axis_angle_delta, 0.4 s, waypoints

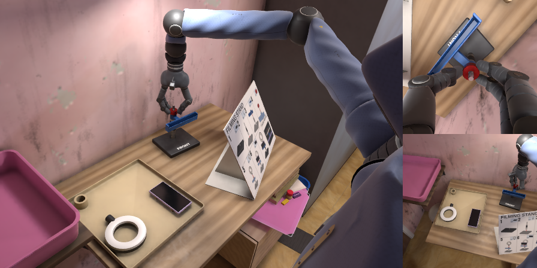R 872 -363 170, 0 0 -100, 85 53 0, 23, tips 0 -24 176, 15 21 178, -15 23 178. Base. Camera 120 462 851, 48 -66 -58, -77 -63 8

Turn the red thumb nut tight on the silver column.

position: 0.0 0.1 0.0; rotation: 0.00 0.00 -1.00 43.3; gripper: 0.9; thumb: 0.0 1.1 -0.4; index: 0.0 -0.8 -0.3; middle: 0.0 -0.9 -0.3
base: 0.0 0.0 0.0
